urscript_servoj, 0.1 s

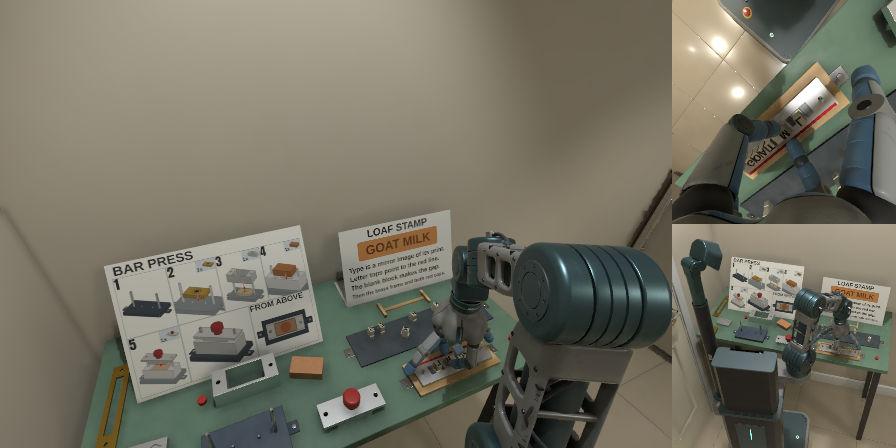R joints 91 -57 5 126 1 50 -28, 301 -331 829, -2 0 -100, 99 -11 -2, 17, tips 0 -19 157, 112 0 148, 0 17 158, -112 0 148. Torso joints 481. Base. Camera 19 120 1474, 74 -41 -53, -48 -88 0
servoj([1.5813, -0.9927, 0.0821, 2.2029, 0.0109, 0.8713, -0.4849])
rq_move(227)
set_thumb([0.000, -0.019, 0.157])
set_index([0.112, 0.000, 0.148])
set_middle([0.000, 0.017, 0.158])
set_ring([-0.112, 0.000, 0.148])
set_torso([0.481])
set_base([0.000, 0.000, 0.0000])

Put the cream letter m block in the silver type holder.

servoj([1.5734, -0.9735, 0.0718, 2.1639, 0.0114, 0.9214, -0.4883])
rq_move(211)
set_thumb([0.000, -0.023, 0.157])
set_index([0.121, 0.000, 0.141])
set_middle([0.000, 0.023, 0.158])
set_ring([-0.121, 0.000, 0.141])
set_base([0.000, 0.000, 0.0001])
